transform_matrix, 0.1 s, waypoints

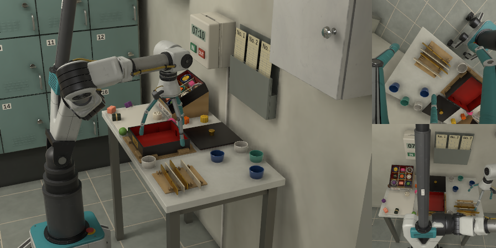R 320 -402 223, -1 0 -100, -8 100 0, 175, tips 0 -96 200, 83 48 200, -83 48 200. Base. Camera -356 -1931 1047, 40 81 -43, 90 -44 0
matrix: -0.997 -0.082 -0.005 0.320 -0.082 0.997 0.000 -0.402 0.005 0.001 -1.000 0.223; gripper: 0.175; thumb: 0.000 -0.096 0.200; index: 0.083 0.048 0.200; middle: -0.083 0.048 0.200
base: 0.000 0.000 0.000

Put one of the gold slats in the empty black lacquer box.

matrix: -0.964 -0.268 0.002 0.324 -0.268 0.964 -0.003 -0.396 -0.001 -0.003 -1.000 0.202
